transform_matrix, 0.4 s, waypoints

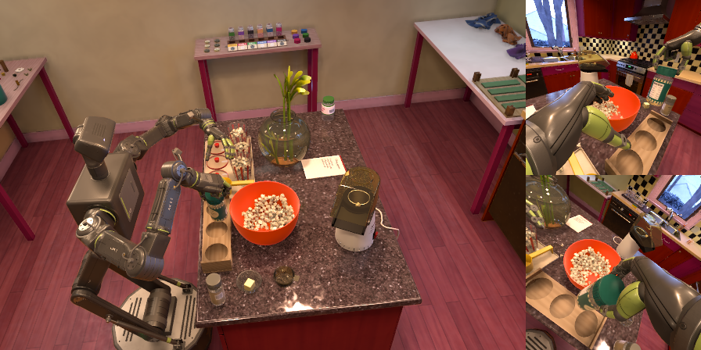R 456 -98 1251, -2 19 -98, 96 26 3, 57, tips 15 10 124, 24 82 125, 6 82 125, -10 43 56, -22 41 51. L 437 180 1196, -7 -75 -65, -88 35 -31, 92, tips 15 7 125, 21 -100 125, 4 -100 125, -12 -101 121, -28 -100 104. Base. Camera 699 -1150 2267, -5 75 -66, 100 0 -7
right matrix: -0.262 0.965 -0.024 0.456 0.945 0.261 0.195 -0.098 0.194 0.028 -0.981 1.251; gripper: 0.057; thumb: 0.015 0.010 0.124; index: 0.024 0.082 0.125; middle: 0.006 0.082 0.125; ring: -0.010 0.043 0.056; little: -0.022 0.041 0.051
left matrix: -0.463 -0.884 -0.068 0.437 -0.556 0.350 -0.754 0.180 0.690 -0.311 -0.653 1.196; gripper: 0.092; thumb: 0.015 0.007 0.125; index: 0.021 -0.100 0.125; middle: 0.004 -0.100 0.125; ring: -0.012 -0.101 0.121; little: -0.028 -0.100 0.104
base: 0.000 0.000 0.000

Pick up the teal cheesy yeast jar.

right matrix: -0.014 1.000 0.010 0.469 0.937 0.009 0.350 -0.097 0.350 0.014 -0.937 1.247; gripper: 0.042; thumb: 0.017 0.044 0.117; index: 0.022 0.066 0.123; middle: 0.006 0.064 0.121; ring: -0.011 0.042 0.056; little: -0.021 0.041 0.051
left matrix: -0.382 -0.906 0.185 0.468 -0.615 0.100 -0.782 0.094 0.690 -0.412 -0.595 1.214; middle: 0.004 -0.101 0.125; ring: -0.013 -0.101 0.121; little: -0.028 -0.100 0.105
